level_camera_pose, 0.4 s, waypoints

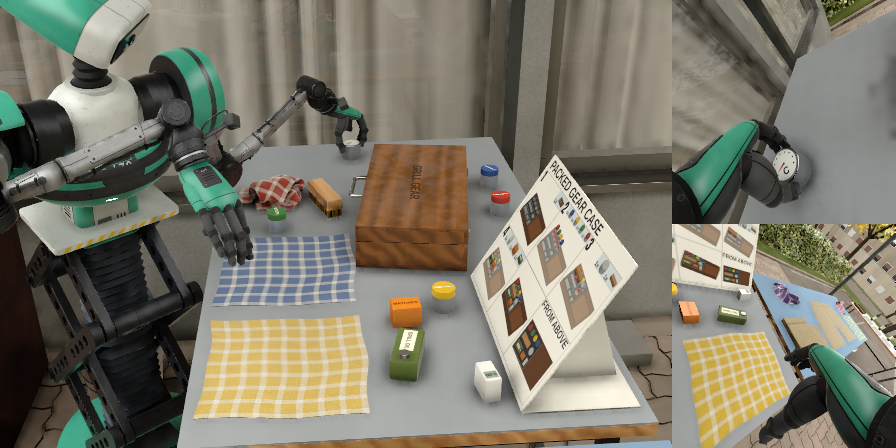R -204 658 1215, 0 100 0, 64 0 -77, 96, tips 15 -12 123, 21 106 124, 4 106 125, -13 107 122, -28 104 102. L 18 847 2102, 6 100 5, -77 8 -64, 46, tips 15 -13 124, 24 -73 125, 6 -74 125, -10 -43 56, -22 -42 51. Base. Camera 1702, -1 46 89, 100 3 0
R449664554500600500564500423096t500500500i500500500m500500500r500500500l500500500 L505712775506600505423508436046t500500500i500500500m500500500r500500500l500500500 B500500500

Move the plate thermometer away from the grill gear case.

L505712775506600505423508436064t501509500i500488500m500488500r500502503l500501502
